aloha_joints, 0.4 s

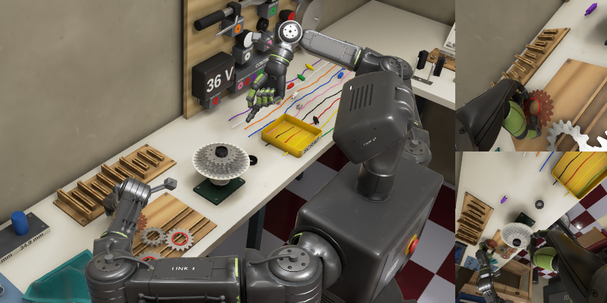R joints 100 61 -89 81 134 -89 117, 486 -236 246, -2 98 -21, -13 -21 -97, 0, tips 33 78 95, 28 110 122, 5 41 64, -10 37 59, -22 37 54. L joints 82 40 -96 92 58 -49 45, 576 138 11, -1 0 -100, -94 34 0, 22, tips 16 -20 107, 17 -72 108, 6 -44 66, -10 -40 58, -22 -41 53. Torso joints 371. Base. Camera -211 768 1067, 47 -62 -63, -77 -64 5
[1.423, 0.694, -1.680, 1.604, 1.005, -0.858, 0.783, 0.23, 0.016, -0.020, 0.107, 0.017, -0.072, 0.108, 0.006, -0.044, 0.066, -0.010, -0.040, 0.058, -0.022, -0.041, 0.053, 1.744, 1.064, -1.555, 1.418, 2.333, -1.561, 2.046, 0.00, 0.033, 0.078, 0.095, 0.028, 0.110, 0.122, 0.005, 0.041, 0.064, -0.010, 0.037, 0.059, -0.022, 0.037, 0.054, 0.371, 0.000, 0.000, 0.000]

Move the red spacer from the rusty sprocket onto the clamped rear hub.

[1.555, 0.717, -1.645, 1.657, 1.139, -0.968, 0.737, 0.08, 0.016, -0.025, 0.106, 0.018, -0.067, 0.106, 0.006, -0.045, 0.065, -0.011, -0.042, 0.057, -0.022, -0.041, 0.052, 1.743, 1.065, -1.555, 1.420, 2.333, -1.560, 2.045, 0.00, 0.033, 0.078, 0.094, 0.028, 0.110, 0.122, 0.005, 0.040, 0.064, -0.010, 0.037, 0.060, -0.022, 0.038, 0.054, 0.371, 0.000, 0.000, 0.000]
